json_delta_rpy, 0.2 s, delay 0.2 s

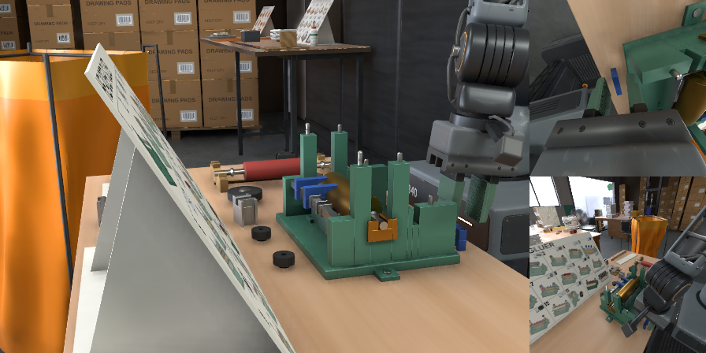R 266 256 55, 14 -2 -99, 99 -4 14, 28. Base. Camera 675 927 297, -22 -94 -25, -97 23 -3

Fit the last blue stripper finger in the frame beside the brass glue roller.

{"arm": {"position": {"x": -0.2, "y": -0.3, "z": -5.4}}}
